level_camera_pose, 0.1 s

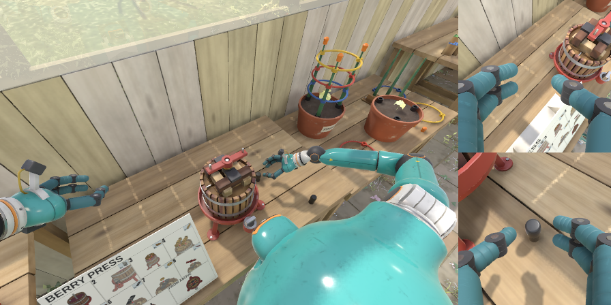R 163 812 600, -75 64 17, 22 0 98, 40, tips 0 -29 145, 12 28 147, -12 28 147. L -314 413 259, 22 64 74, 96 1 -29, 37, tips 0 28 145, 12 -26 146, -12 -26 146. Base. Camera 905, -1 75 66, 100 1 0
R541703400425564517522500598040t500500500i500500500m500500500 L422603315522564574596501471037t500500500i500500500m500500500 B500500500

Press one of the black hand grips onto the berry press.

R541704400425564517522500598041 L421603315
